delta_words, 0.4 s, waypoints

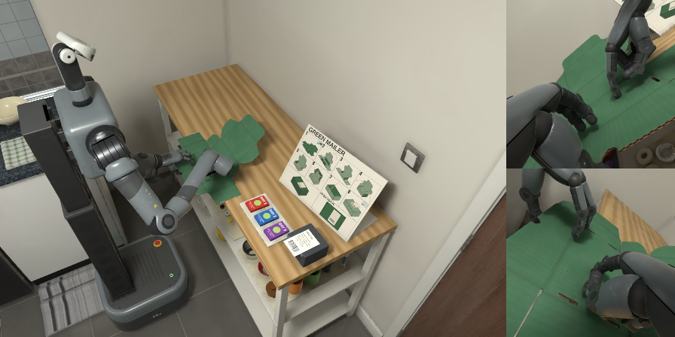R -179 1247 1177, -3 100 8, -35 -8 93, 0, tips 35 78 95, 30 111 120, 6 40 65, -13 37 60. L -321 1242 1237, 42 87 25, -74 49 -47, 53, tips 16 -12 123, 27 -80 125, 6 -82 124, -16 -83 121. Base. Camera 2113, 0 71 70, 100 0 0

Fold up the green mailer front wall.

R left 1 down 8 near 2 tipnear 2 tipright 1t500500500i499493502m500500500r500500500 L right 18 up 24 away 10 tipnear 8 tipleft 12 close 1t501505500i500495500m500496501r500499500
